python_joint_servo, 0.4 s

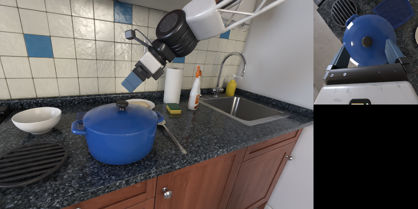R joints 53 10 7 103 38 26 126, 591 -674 235, 57 -31 -76, -48 -88 0, 94. Camera 733 -228 338, -43 -83 -35, -90 44 8
arm.servo_j([0.926, 0.183, 0.124, 1.804, 0.665, 0.454, 2.197])
arm.gripper.move(0.094)

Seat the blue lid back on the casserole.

arm.servo_j([0.950, 0.110, 0.107, 1.847, 0.627, 0.507, 2.225])
